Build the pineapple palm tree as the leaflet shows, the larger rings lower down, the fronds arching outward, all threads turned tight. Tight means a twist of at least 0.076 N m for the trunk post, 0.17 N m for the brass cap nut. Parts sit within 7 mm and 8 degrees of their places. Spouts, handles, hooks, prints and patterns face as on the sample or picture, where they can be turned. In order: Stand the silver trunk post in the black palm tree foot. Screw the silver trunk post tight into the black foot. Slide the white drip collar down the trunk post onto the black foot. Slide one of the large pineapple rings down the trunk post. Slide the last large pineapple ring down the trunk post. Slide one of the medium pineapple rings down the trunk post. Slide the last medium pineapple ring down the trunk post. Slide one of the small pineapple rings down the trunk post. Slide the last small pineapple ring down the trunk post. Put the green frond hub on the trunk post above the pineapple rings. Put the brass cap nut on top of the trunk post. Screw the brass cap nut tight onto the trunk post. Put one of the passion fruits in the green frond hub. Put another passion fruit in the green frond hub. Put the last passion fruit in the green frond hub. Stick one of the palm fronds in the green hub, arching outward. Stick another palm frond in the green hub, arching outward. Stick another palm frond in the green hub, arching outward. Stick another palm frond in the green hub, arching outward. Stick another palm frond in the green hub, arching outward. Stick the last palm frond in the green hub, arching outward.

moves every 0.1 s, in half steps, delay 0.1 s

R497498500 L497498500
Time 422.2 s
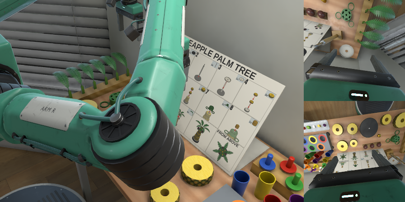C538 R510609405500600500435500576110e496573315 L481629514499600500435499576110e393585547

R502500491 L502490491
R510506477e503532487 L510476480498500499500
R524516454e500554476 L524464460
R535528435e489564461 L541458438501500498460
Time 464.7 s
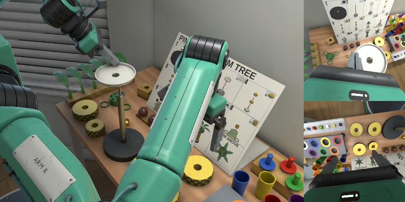C538 R528628375500600500435500576110e487604297 L476615436560579514521501402002e408550513

L498498499
hold
hold
L505510494497500500500
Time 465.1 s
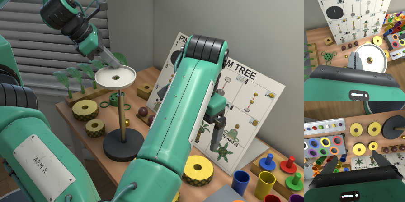C538 R527628375500600500435501576110e487604297 L476615434560579512519501402002e409551512

L512524489
L509542492
L501552498
L497546500
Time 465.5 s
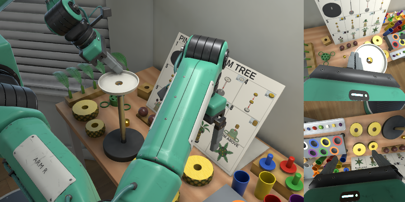C538 R528628375500600500435500576110e487604297 L479621432560579512519500402002e412554511

L496534502
L497530500
L497536500
L497552500
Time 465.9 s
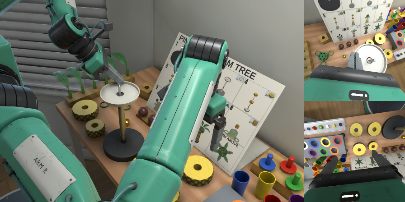C538 R527628375500600500435500576110e487604297 L479630432560579512519500402002e415558510

L497570500e522532490
L497578500
L496580499
L494580500
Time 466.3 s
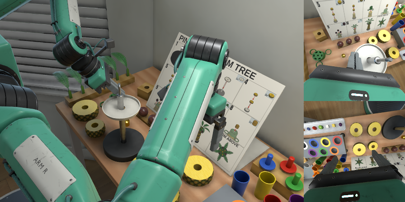C538 R528628375500600500435500576110e487605297 L479644433560579512519500402002e419565509

L496580502
L497580500
L497578500
L497570500
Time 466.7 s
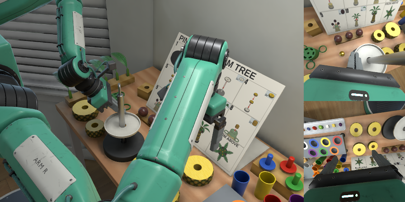C538 R528628375500600500435500576110e487605297 L479662433560579512519500402002e425576507

L497560500
L497544500
L497528500e507538501
L497512500
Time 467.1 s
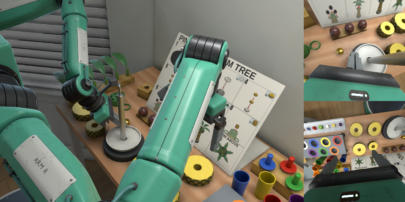C538 R528628375500600500435500576110e487605297 L479676433560579512519500402002e428585505

hold
hold
hold
L497498500500500500517
hold
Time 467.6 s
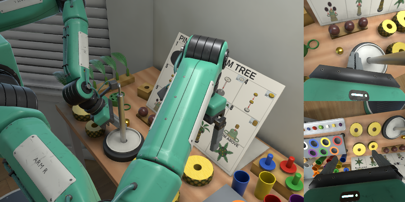C538 R528628375500600500435500576110e487604297 L479678433560579512519500402002e428588506

hold
hold
L493490499
L481476497
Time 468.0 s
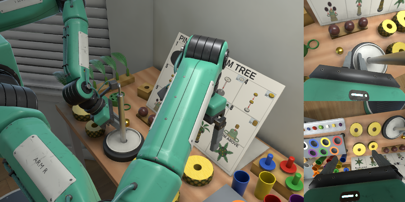C538 R528628375500600500435500576110e487604297 L479678433560579512519500402019e428588506

L467462501501496498500
L458456508501490498500
L445460526501476496500
L432470547502456494500
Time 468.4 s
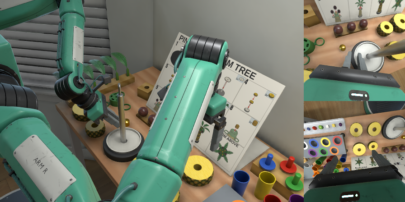C538 R528628375500600500435500576110e487604297 L473671433560578514522501402019e427583507

L429480560504442493540
L432490563505436491540
L435498562507436492540
L435504562508434494540
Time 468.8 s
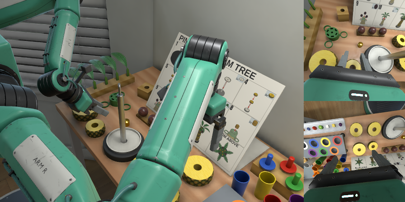C538 R527628375500600500435500576110e487604297 L458666445555575538557500418049e427582507

L435510562508436494540e507526498
L435518562507442495522e504506493
L443522553507454498500e502496491
L457520537506468500500e502506494
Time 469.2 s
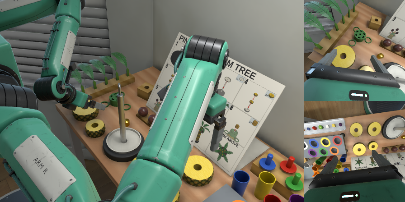C538 R528628375500600500435500576110e487604297 L445669458534570563588500452110e428586506

L473514522503480500500
L488506511
L495502503
hold
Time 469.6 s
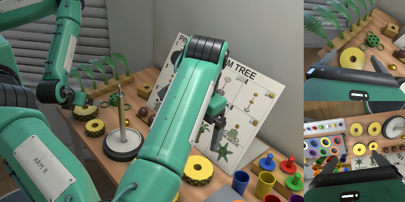C538 R528628375500600500435500576110e487604297 L439672464524568569594500467110e428587506

hold
L498510499
L498522499
L498530499
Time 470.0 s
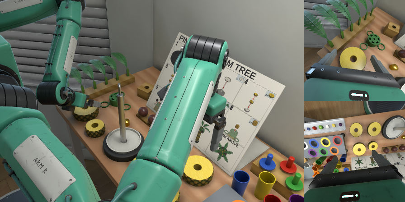C538 R527628375500600500435500576110e487604297 L439674464524568569594501467110e428588506

L497534500
L497530500
L497522500
L497510500
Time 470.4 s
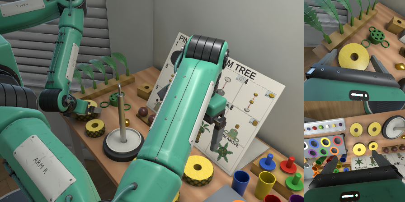C538 R528628375500600500435500576110e487604297 L439680464524568569594501467110e429593505

hold
hold
L497498500501500498497
hold
L498498499500500500497
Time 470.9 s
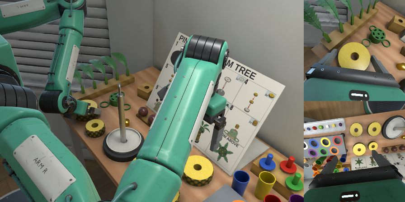C538 R528628375500600500435500576110e487604297 L439681464524568570594500467107e430594504

hold
L497500500500500500497
hold
L497498500500500500497
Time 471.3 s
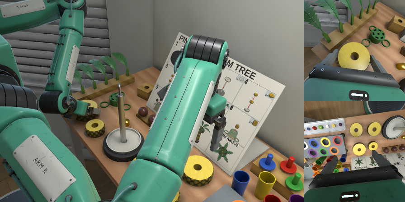C538 R528628375500600500435500576110e487604297 L439681464524568570594500467101e430594504

hold
L499496502
L501480498500502500500
L507462492500504500497
L521442479498512499500
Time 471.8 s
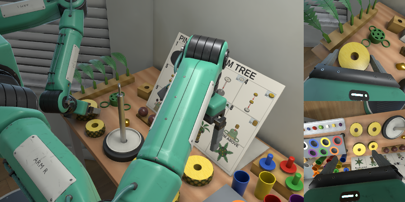C538 R528628375500600500435500576110e487605297 L439680464524568569594501466099e430593504

L536428465501524498500
L543422458501532498500
L541422456500534500500
L538428459500536500500
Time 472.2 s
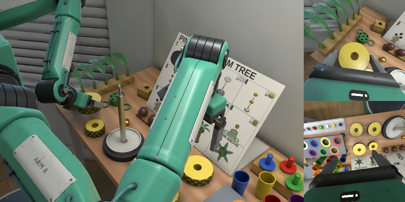C538 R528628375500600500435500576110e487605297 L446666457535568565588500452098e428582502

L537432464501536498500
L534434464501536498500
L530434465500536500500
L528436466498536499500
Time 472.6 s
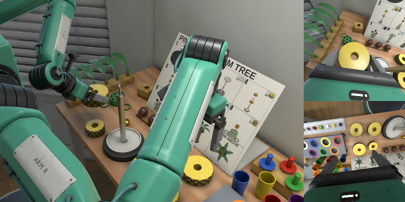C538 R528628375500600500435500576110e487604297 L455651448551568553572501430098e425571502

L528440466500536497500
L529440464501536498500
L529440464500536500500
L526438467498536499500
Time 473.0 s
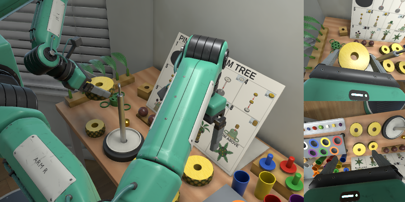C538 R528628375500600500435500576110e487604297 L462639440563568537550501413098e420563505

L521436470498536499500
L514432475501536498500
L508428478501536498500
L512432474498534499500
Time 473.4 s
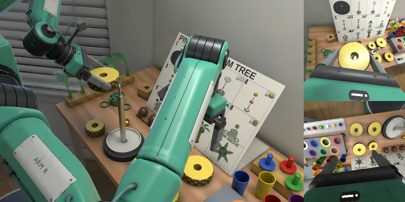C538 R528628375500600500435500576110e487604297 L467625434570569518524501403098e414558511

L522444466498532499500
L533466457500526500500
L539484452500520500500
L537494455500514500500
